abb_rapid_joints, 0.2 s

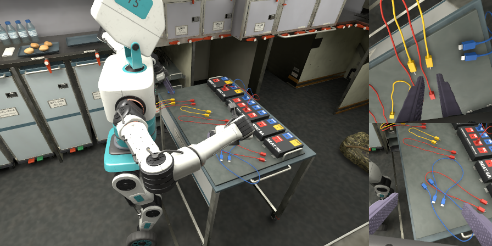R joints 127 72 -123 107 -46 67 120, 429 -228 1068, 6 63 -78, 99 -10 0, 128. L joints 67 129 -101 139 73 -35 8, 253 445 891, 44 -5 -90, 12 99 0, 25. Torso joints 385. Base. Camera 161 -890 1728, 11 76 -64, 99 -13 1
T_ROB_R: MoveAbsJ [127.0,71.7,-123.0,106.8,-46.0,67.0,120.5], vmax, fine, tool0;
T_ROB_R: g_MoveTo 128.0;
T_ROB_L: MoveAbsJ [67.4,128.8,-101.2,139.0,72.7,-34.5,8.2], vmax, fine, tool0;
T_ROB_L: g_MoveTo 24.8;
Set_torso [384.9];
Set_base [0.0,0.0,0.0];

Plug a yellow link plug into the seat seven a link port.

T_ROB_L: MoveAbsJ [68.3,125.7,-107.8,136.8,64.7,-31.0,12.7], vmax, fine, tool0;
T_ROB_L: g_MoveTo 20.8;
